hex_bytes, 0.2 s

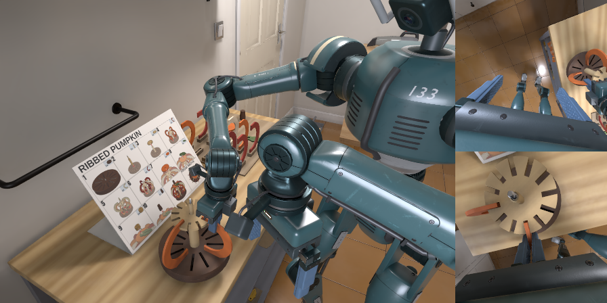R -39 574 535, -11 99 6, 51 1 86, 6. L 72 393 298, 0 100 0, -49 0 87, 110. Base. Camera 719, 0 54 84, 100 1 0

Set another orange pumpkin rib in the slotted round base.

7FE8028057F77FC7FEC90800800800800800800000800800800
